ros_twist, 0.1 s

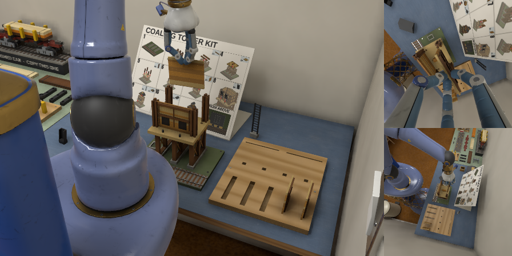R 490 47 290, 6 -7 -100, 56 -83 9, 4, tips 0 -8 146, 13 7 148, -7 3 145. Base. Camera -407 -372 733, 76 33 -56, 41 -91 1

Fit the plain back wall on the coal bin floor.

twist: {linear: {x: 0.000, y: -0.010, z: -0.020}, angular: {x: 0.00, y: -0.09, z: -0.09}}
gripper: {position: 0.000}
thumb: {thumb_x: 0.000, thumb_y: 0.000, thumb_z: 0.000}
index: {index_x: 0.000, index_y: 0.000, index_z: 0.000}
middle: {middle_x: 0.000, middle_y: 0.000, middle_z: 0.000}
cmd_vel: {linear: {x: 0.000, y: 0.000}, angular: {z: 0.00}}
